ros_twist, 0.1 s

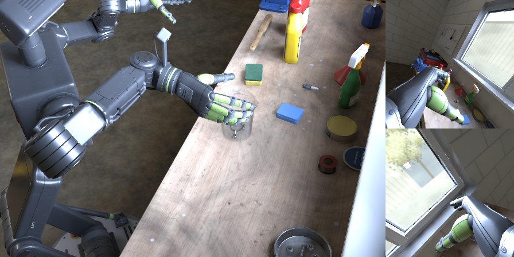R 423 -419 481, 95 -12 -29, -12 -99 3, 96, tips 15 -12 123, 21 106 124, 4 106 125, -13 107 122, -28 104 102. L 492 126 380, 65 -66 -37, -75 -63 -20, 96, tips 15 12 123, 21 -106 124, 4 -106 125, -13 -107 122, -28 -104 102. Camera 54 -1158 1202, 23 67 -71, 92 -38 -6

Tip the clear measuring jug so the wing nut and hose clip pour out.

right_twist: {linear: {x: 0.001, y: 0.005, z: 0.000}, angular: {x: 0.00, y: 0.00, z: 0.00}}
right_gripper: {position: 0.096}
right_thumb: {thumb_x: 0.000, thumb_y: 0.000, thumb_z: 0.000}
right_index: {index_x: 0.000, index_y: 0.000, index_z: 0.000}
right_middle: {middle_x: 0.000, middle_y: 0.000, middle_z: 0.000}
right_ring: {ring_x: 0.000, ring_y: 0.000, ring_z: 0.000}
right_little: {little_x: 0.000, little_y: 0.000, little_z: 0.000}
left_twist: {linear: {x: 0.000, y: 0.000, z: 0.000}, angular: {x: 0.00, y: 0.00, z: 0.00}}
left_gripper: {position: 0.096}
left_thumb: {thumb_x: 0.000, thumb_y: 0.000, thumb_z: 0.000}
left_index: {index_x: 0.000, index_y: 0.000, index_z: 0.000}
left_middle: {middle_x: 0.000, middle_y: 0.000, middle_z: 0.000}
left_ring: {ring_x: 0.000, ring_y: 0.000, ring_z: 0.000}
left_little: {little_x: 0.000, little_y: 0.000, little_z: 0.000}
